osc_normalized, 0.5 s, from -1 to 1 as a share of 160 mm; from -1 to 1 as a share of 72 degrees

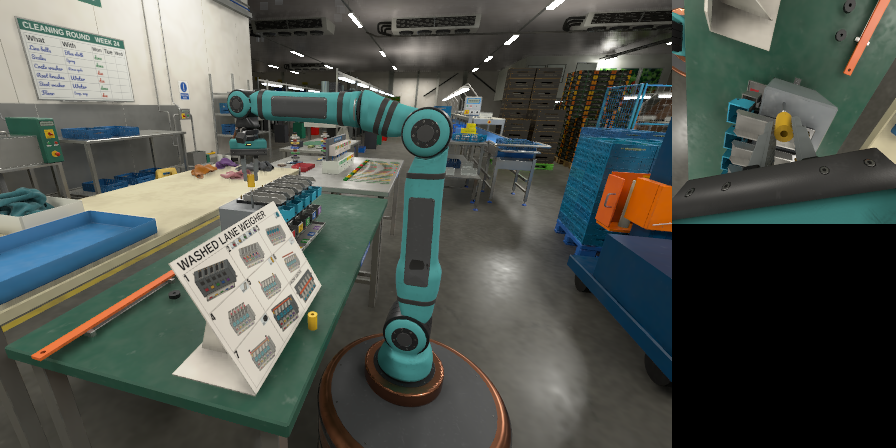R 371 460 307, 0 0 -100, -3 100 0, 23. Base. Camera -708 437 531, 91 -23 -34, -24 -97 2

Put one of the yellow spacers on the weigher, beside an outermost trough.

[0.004, -0.001, -0.061, 0.000, 0.000, 0.000, 0.76, 0.000, 0.000, 0.000]
